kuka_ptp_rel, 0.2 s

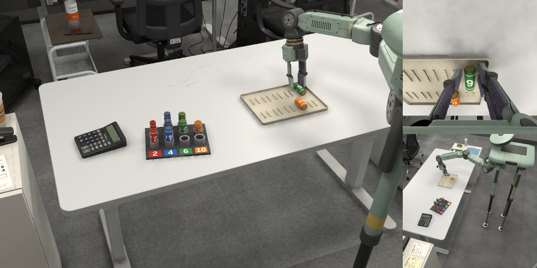R joints 32 93 -99 61 106 -99 -152, 808 -24 32, -30 0 -96, 0 -100 0, 33. Torso joints 611. Base. Camera -512 848 956, 75 -27 -61, -35 -94 -1

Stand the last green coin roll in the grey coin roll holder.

PTP_REL {A1 0.07, A2 -0.21, A3 -0.11, A4 0.24, A5 -0.34, A6 0.19, A7 0.19}
GRIP(14.4)
